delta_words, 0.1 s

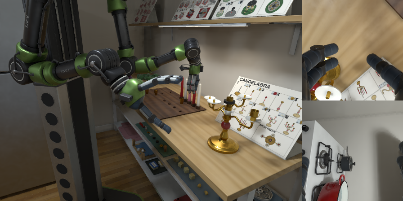R 52 193 471, 90 14 -42, 13 -99 -6, 126, tips 0 -75 146, 12 74 147, -12 74 147. L 234 317 1001, 0 100 -4, 52 3 85, 41, tips 0 29 145, 12 -29 147, -12 -29 146. Base. Camera 535, 0 36 93, 100 0 0

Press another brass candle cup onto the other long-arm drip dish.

R right 0 tipaway 0t500500500i500500500m500500500 L left 13 down 23 away 66 tipaway 1 ccw 12 open 1t500500500i500500500m500500500 B500500500
